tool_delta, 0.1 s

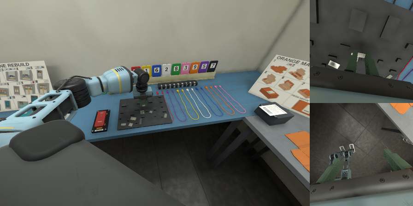R 458 238 -45, 0 100 0, 88 0 -48, 110. L -75 512 536, 0 100 1, 98 0 21, 20. Base. Head 29 43. Camera 1379, 0 68 73, 100 0 0

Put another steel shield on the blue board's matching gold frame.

R500500500 L504450495500499514496 B500500500
